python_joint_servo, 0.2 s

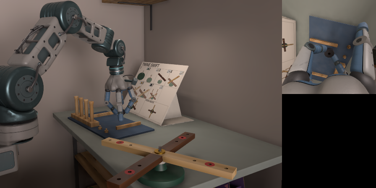R joints 61 -81 37 79 3 57 -124, 607 15 88, 12 1 -99, -78 62 -9, 25, tips 0 -21 156, 109 0 150, 0 22 157, -107 0 151. Torso joints 542. Camera -59 -867 353, 65 74 -17, 75 -66 -1
arm.servo_j([1.059, -1.413, 0.649, 1.376, 0.054, 0.995, -2.161])
arm.gripper.move(0.025)
arm.move_thumb(0.000, -0.021, 0.156)
arm.move_index(0.109, 0.000, 0.150)
arm.move_middle(0.000, 0.022, 0.157)
arm.move_ring(-0.107, 0.000, 0.151)
torso.move(0.542)

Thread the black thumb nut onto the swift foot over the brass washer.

arm.servo_j([1.340, -1.610, 0.506, 1.573, 0.048, 0.777, -2.193])
arm.gripper.move(0.010)
arm.move_thumb(0.000, -0.011, 0.151)
arm.move_index(0.107, 0.000, 0.151)
arm.move_middle(0.000, 0.005, 0.148)
arm.move_ring(-0.099, 0.000, 0.155)
